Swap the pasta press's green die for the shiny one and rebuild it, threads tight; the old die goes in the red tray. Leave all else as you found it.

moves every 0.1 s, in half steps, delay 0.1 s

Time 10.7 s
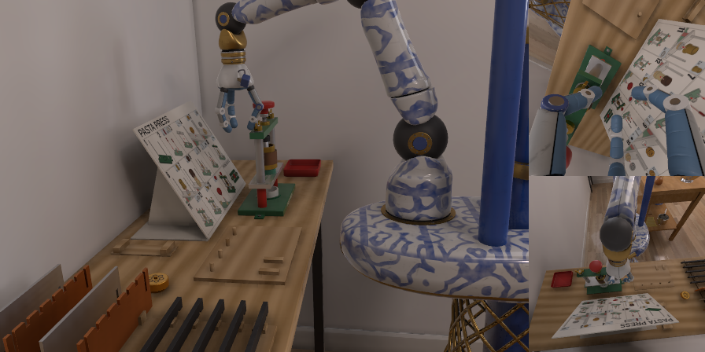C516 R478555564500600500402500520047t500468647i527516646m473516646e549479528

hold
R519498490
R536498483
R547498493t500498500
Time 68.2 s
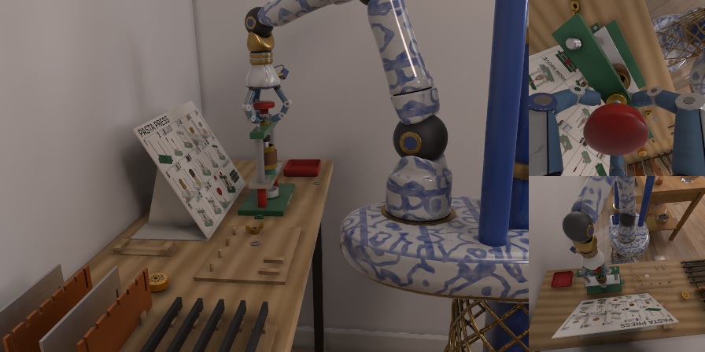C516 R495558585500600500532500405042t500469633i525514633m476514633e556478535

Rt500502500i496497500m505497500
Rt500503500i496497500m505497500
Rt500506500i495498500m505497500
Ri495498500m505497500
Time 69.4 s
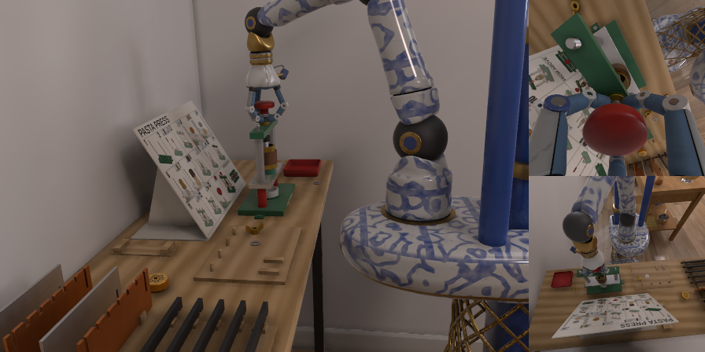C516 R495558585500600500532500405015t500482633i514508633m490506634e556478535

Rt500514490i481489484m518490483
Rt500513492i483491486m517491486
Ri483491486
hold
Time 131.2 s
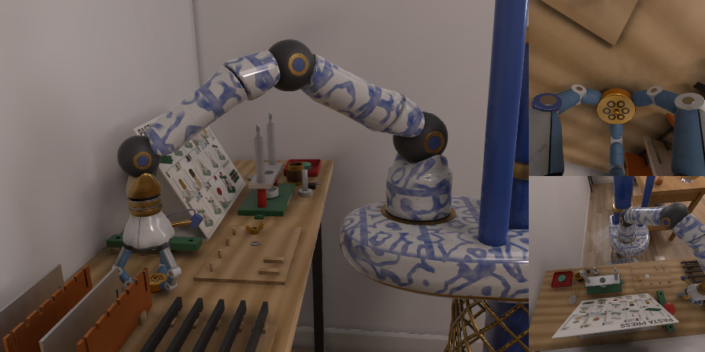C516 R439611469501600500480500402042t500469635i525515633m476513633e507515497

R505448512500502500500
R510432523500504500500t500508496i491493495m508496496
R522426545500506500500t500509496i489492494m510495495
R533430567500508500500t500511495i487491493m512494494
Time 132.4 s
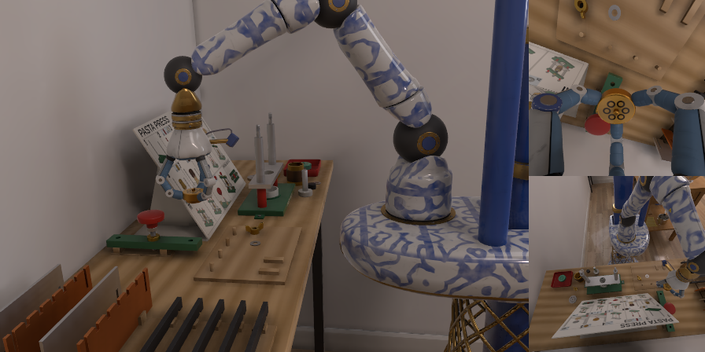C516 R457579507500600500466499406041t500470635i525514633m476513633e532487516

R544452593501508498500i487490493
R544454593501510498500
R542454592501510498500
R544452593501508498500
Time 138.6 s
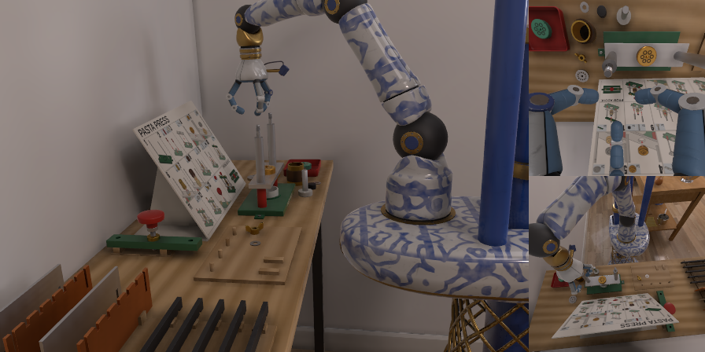C516 R487556608500600499434500425052t500466635i529517635m470517635e541486546

R484568591
R489576585
R495584579
R498590569
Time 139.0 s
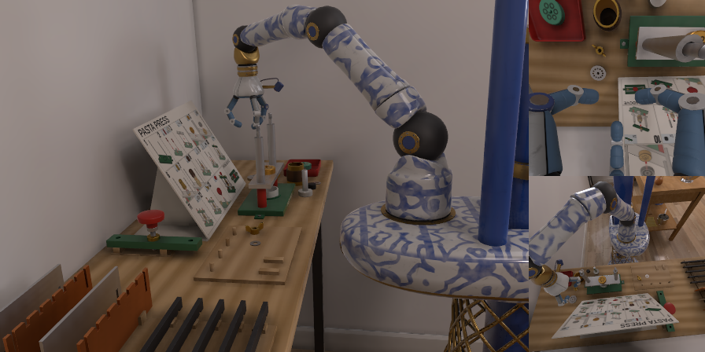C516 R485570627500600499434500425052t500466635i529517635m470517635e533500560

R501598559
R499604545
R501606528
R500596513
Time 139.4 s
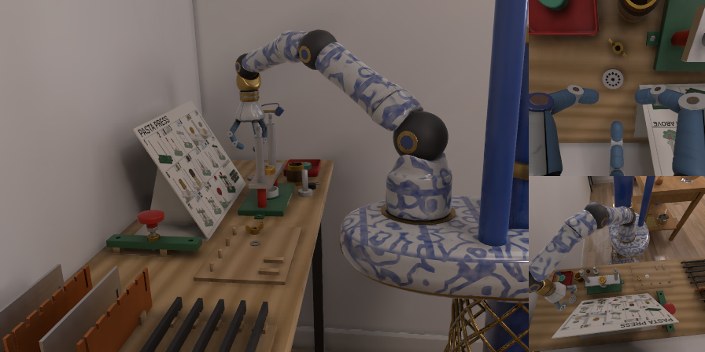C516 R484591638500600499434500425052t500466635i529517635m470517635e529513571

R501578507
R501550503
R500522500
hold
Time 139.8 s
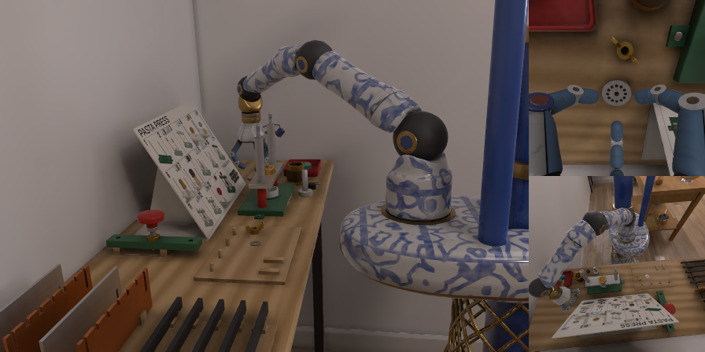C516 R485605639500600500434500425052t500466635i529517635m470517635e527519574

hold
hold
R503516499e490508497
R503534499e489514499
R501536498e494512503
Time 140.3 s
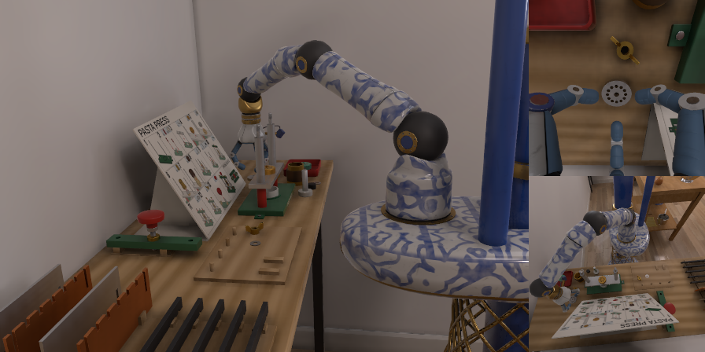C516 R485606639500600500434500425052t500466635i529517635m470517635e527519574

R500528500
R500522500
R500520500
R500512500
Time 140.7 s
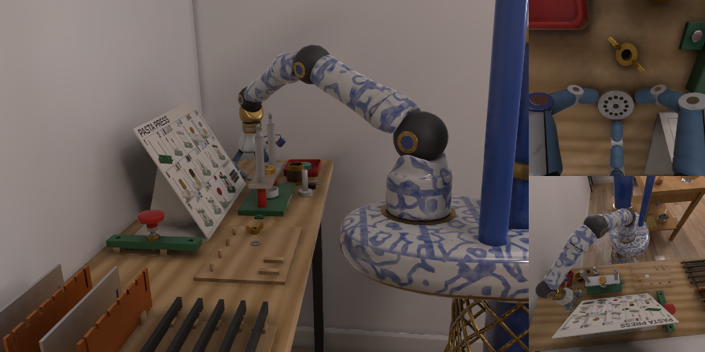C516 R485613639500600500434500425052t500466635i529517635m470517635e526522575

hold
Rt500505498i495496498m506497498
Rt500511498i491494498m510494498
Rt500503500i494496498m506497498
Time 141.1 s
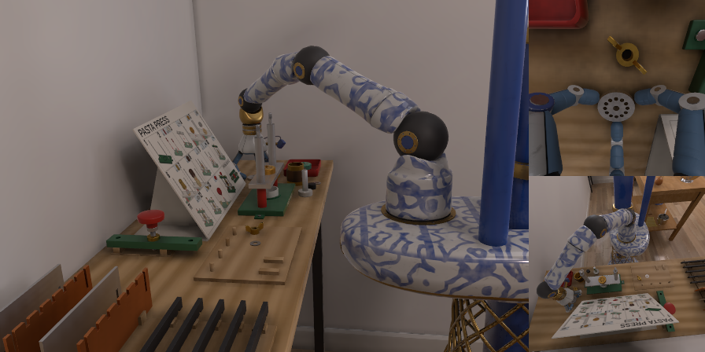C516 R485613639500600500434500425048t500468633i527516633m472516633e525522575

Rt500505498i492495495m508495495
Rt500507496i488493492m512492492
Rm512493493
Rt500509496i488494494m512493494
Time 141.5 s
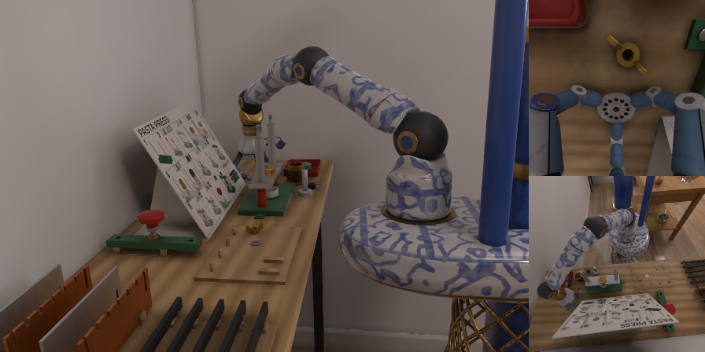C516 R485614639500600500434500425041t500471632i524514631m476514631e525522575

hold
hold
R501488498
R504474497
R519458490
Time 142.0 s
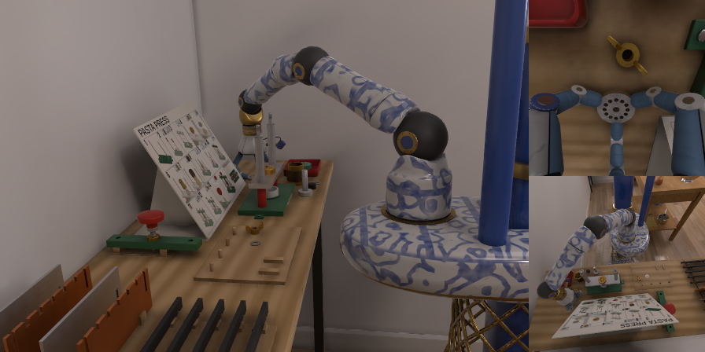C516 R485613639500600500434500425040t500471632i524514631m476514631e525522575

R539448482
R560440471
R576440463
R583442458
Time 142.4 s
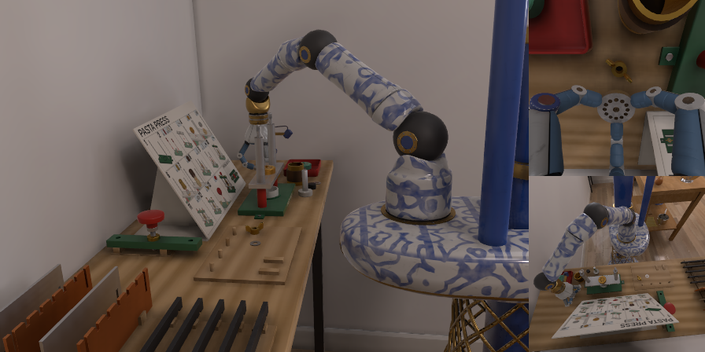C516 R492603635499600500434500425040t500471632i524514631m476514631e530510570

R584444456i489493495
R581450448
R580456438
R574466428499500497500
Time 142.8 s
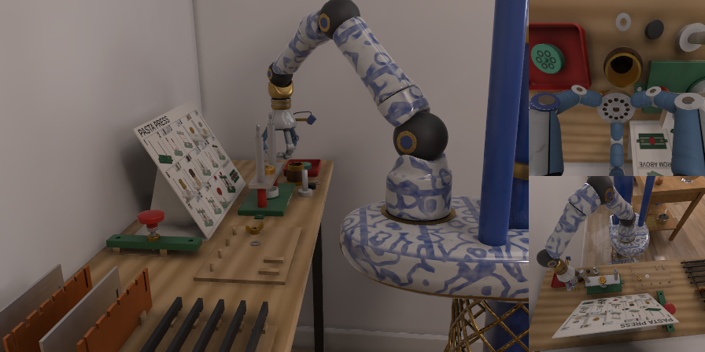C516 R509592625499600501434500425040t500471632i524514631m476514631e542493560

R567474420
R552482414
R533488411
R502490420
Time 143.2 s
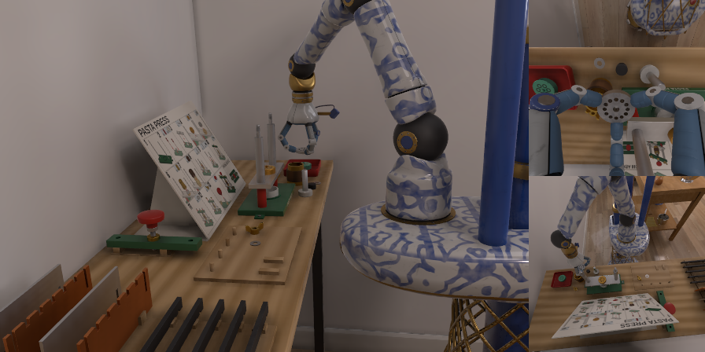C516 R523587609499600501434500425040t500471632i524514632m476514631e554482546

R469490430
R435490443
R411492454t500509495i489492494m511493495
R400492459
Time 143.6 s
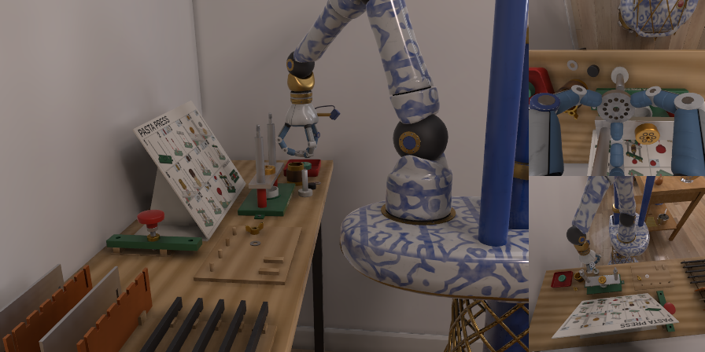C516 R518585594500600501434501425040t500471632i524514632m476514631e557478537

R404494463
R421494470
R441496478
R468496488
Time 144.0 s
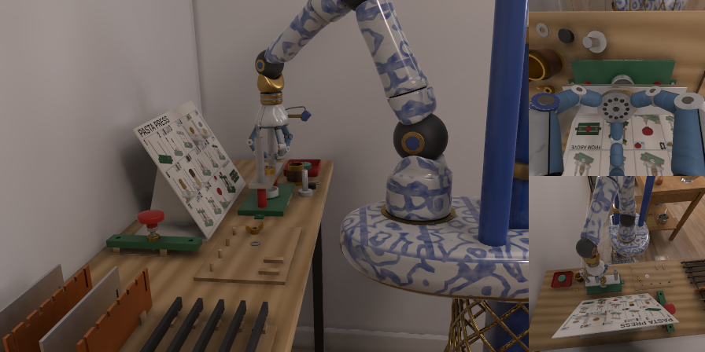C516 R499583586501600501434501425040t500471632i524513632m476514632e549481537

R490498497499500502500
hold
R502500501
R500500500
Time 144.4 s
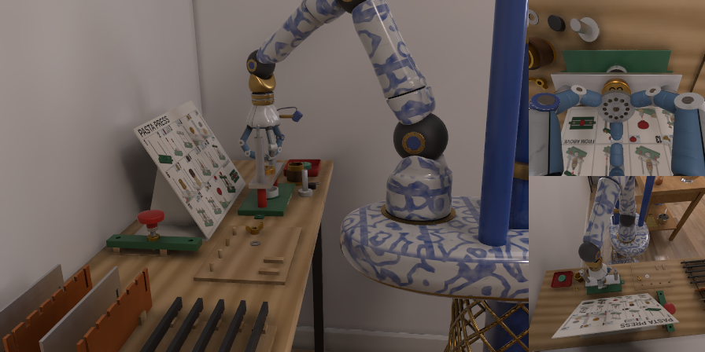C516 R495583585500600500434500425040t500471632i524513632m476514632e547481538

R500510500
R502520501
R501522503
R500520500
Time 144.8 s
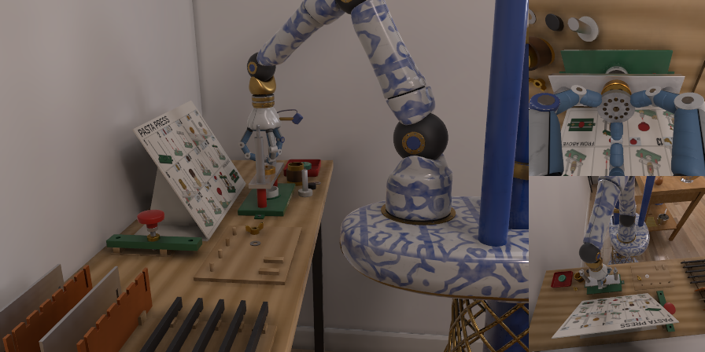C516 R495585585500600500434500425040t500471632i524513632m476514632e547482538

R500518500
R500516500
R500510500
hold
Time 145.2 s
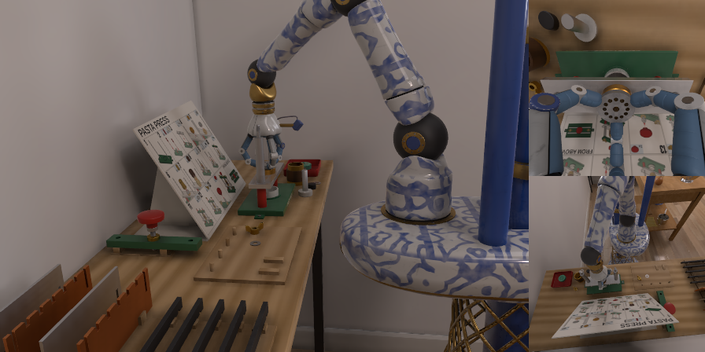C516 R495589585500600500434500425040t500471632i524513632m476514632e545483539

hold
Rt500505498i494496497m505496498
Rt500501500i499500500m501500500
Rt500499500i501500500m499500500
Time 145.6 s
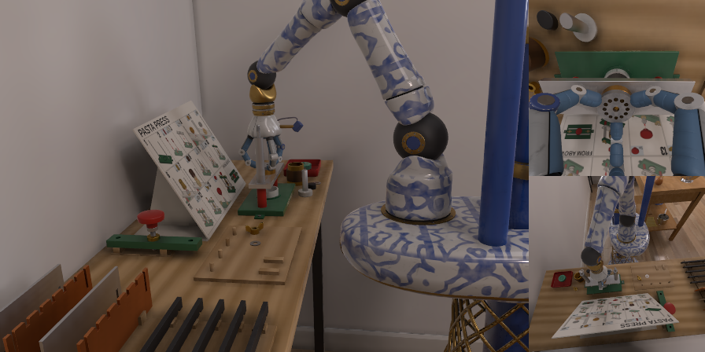C516 R495590585500600500434500425041t500470632i524513632m475514632e545483540

R500502500t500498500i502501500m499501500
Rt500498500i502501500m499501500
Rt500497501i502501501m498501501
Rt500497501i503502502m497502502
Rt500498501
Rt500499502i502501502
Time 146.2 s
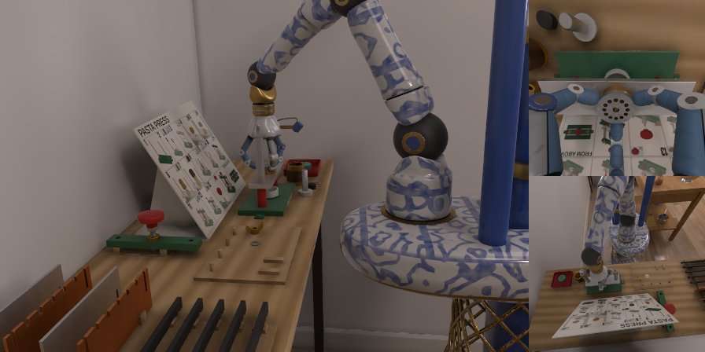C516 R495590585500600500434500425049t500466633i528515633m472516633e545483540

Ri501501501
R504490502
R510472503
R528464510i501501501m499501501
R559472522
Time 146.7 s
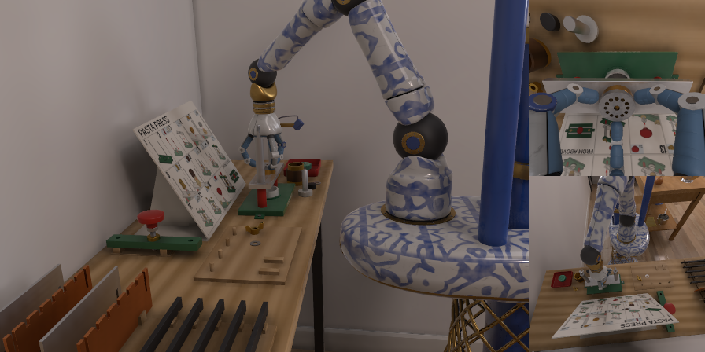C516 R496588585500600500434500425051t500466635i529516634m471517634e546482539

R584486530
R598494538
R598502545t500500501m500500501
R594508554i500500501
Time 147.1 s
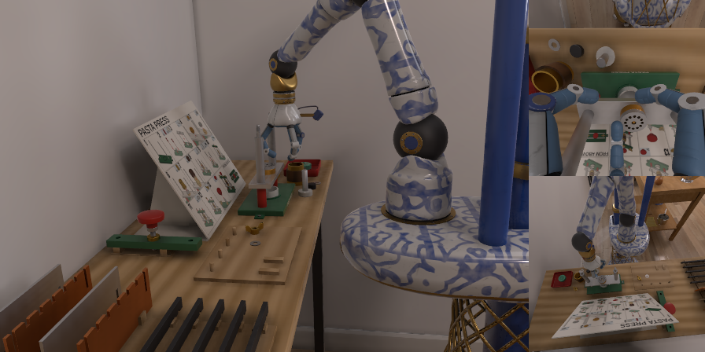C516 R511584591500600500434500425053t500466635i530517635m470517635e555479537

R570514564m500500501
R535520575
R498524582e458530555
R468524587
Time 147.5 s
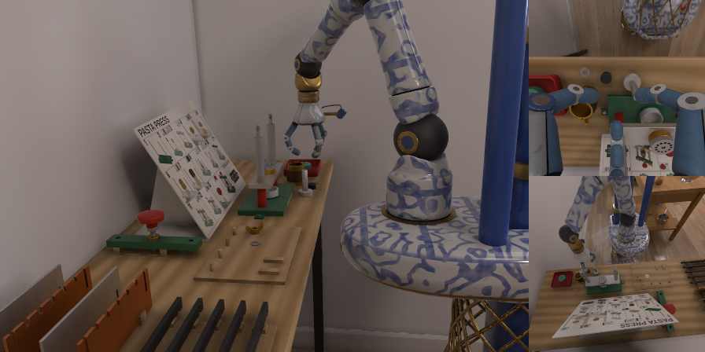C516 R526587604500600499434499425053t500466636i530517636m470517636e556480543

R455520578
R459516562
R471510539
R484504517
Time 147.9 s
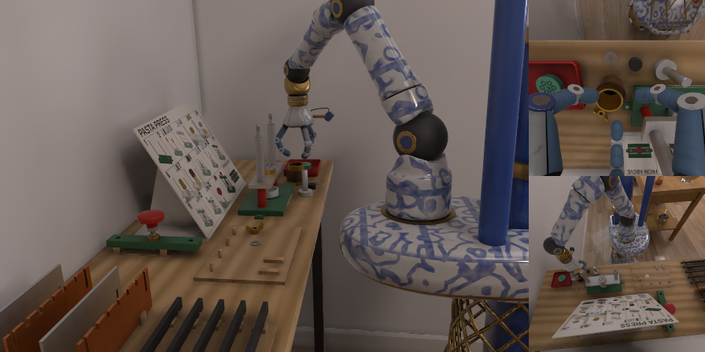C516 R519591620500600499434500425053t500466636i530517636m470517636e547489556

hold
hold
hold
R497518501
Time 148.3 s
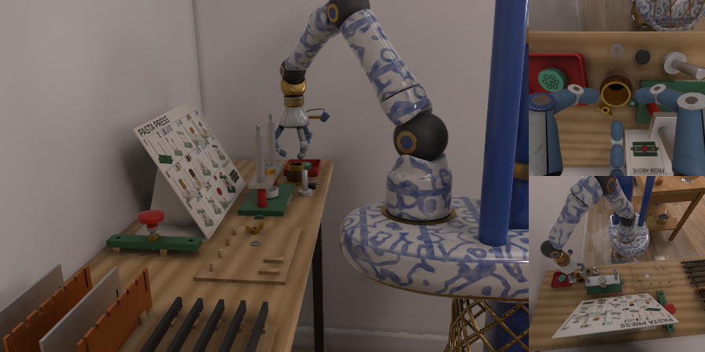C516 R517591622500600500434500425053t500466636i530517636m470517636e545490557

R495534502
R494538503
R497532501
R500526500
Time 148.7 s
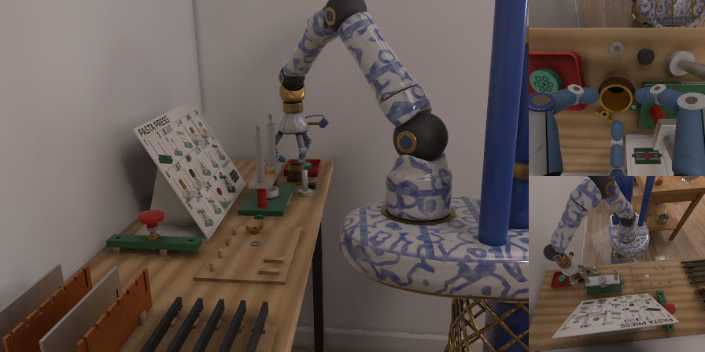C516 R516597623500600500434500425053t500466636i530517636m470517636e544492559

R501522498
R500512500
hold
hold
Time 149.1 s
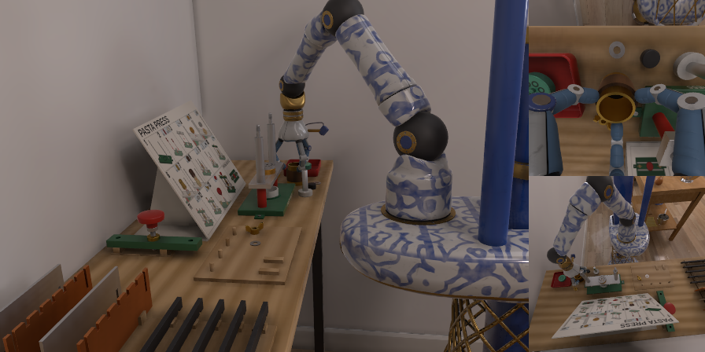C516 R516601623500600500434500425053t500466636i530517636m470517636e543494561

Rt500506497i496498497m504497497
Rt500511497i491495497m509495497
Rt500503498i496498499m504498499
Rt500507496i490494496m509495496
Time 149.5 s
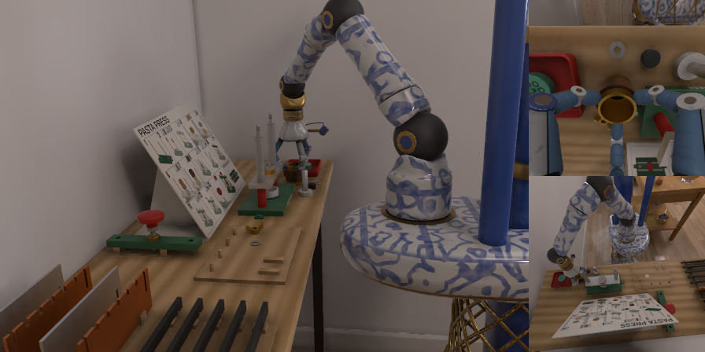C516 R516601623500600500434500425044t500470635i527516635m474515634e543494561

Rt500512493i482489490m516490491
Rt500514493i481488489m518489490
Rt500513494i482489490m517491491
Ri482490490
Rt500508497i487493494m512494495
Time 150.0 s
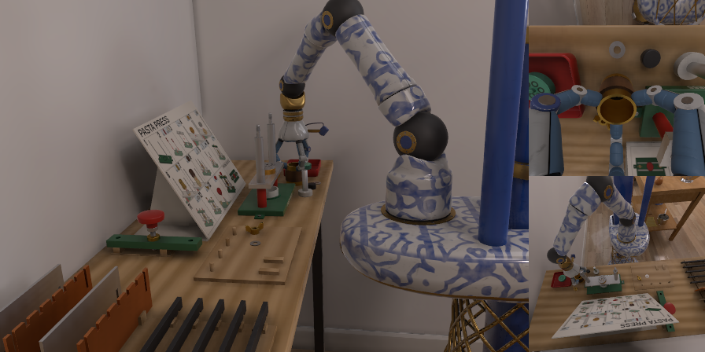C516 R516602623500600500434500425042t500471633i526514634m475513634e543494561

Ri488494494m511495495
hold
R500492500
R500478500
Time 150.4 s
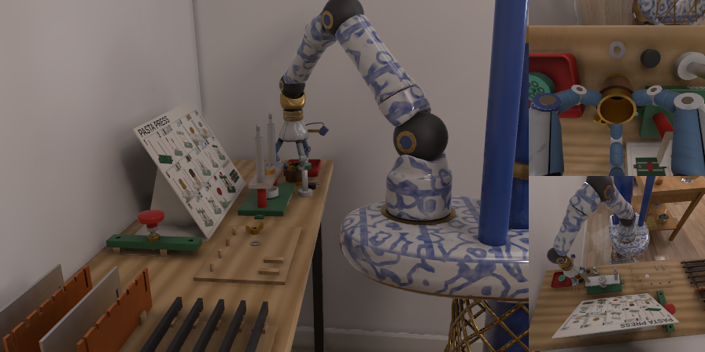C516 R516602623500600500434500425042t500470634i526515634m475514634e543494561

R505462491
R511448479
R522436462t500510496i486492493m513493494
R531428444t500511495i484491492m515492492
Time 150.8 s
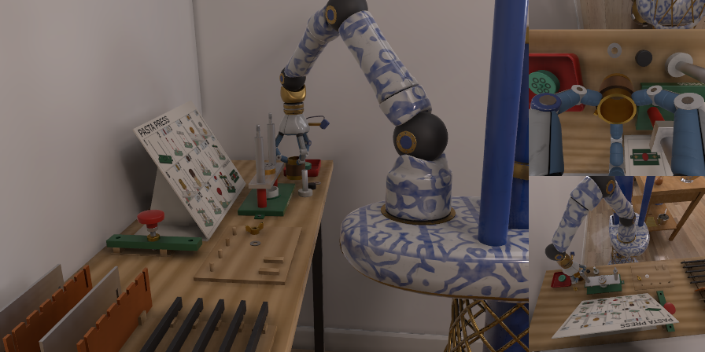C516 R517595621500600500434500425042t500470634i526515634m475514634e545490557

R537426434t500513494i482490490m517491490
R537428429
R532438435
R520452445
